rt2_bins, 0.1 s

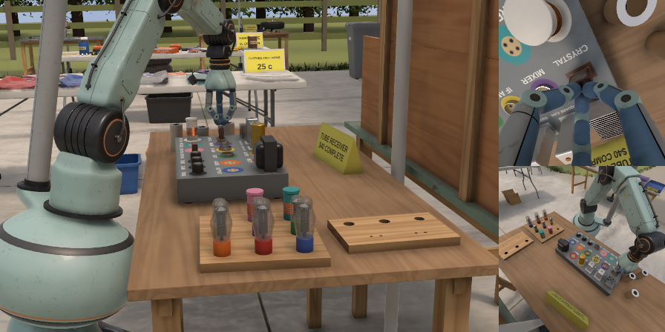R 436 299 121, -1 -1 -100, 99 12 -1, 2, tips 0 -10 146, 9 5 147, -6 4 147. Base. Camera -421 -1279 459, 50 83 -26, 85 -52 -2

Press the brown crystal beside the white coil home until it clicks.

0 128 128 125 128 128 128 255 128 130 128 127 127 128 128 128 128 128 128 128
